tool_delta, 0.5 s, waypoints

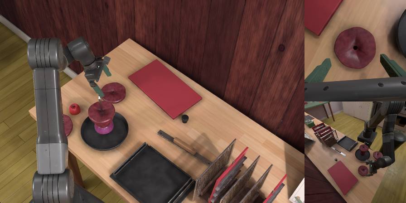R -206 1359 1152, 37 93 -7, -19 0 -98, 110. Base. Camera 1420, 0 79 61, 100 0 0

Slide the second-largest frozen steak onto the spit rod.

R488501544499456500500
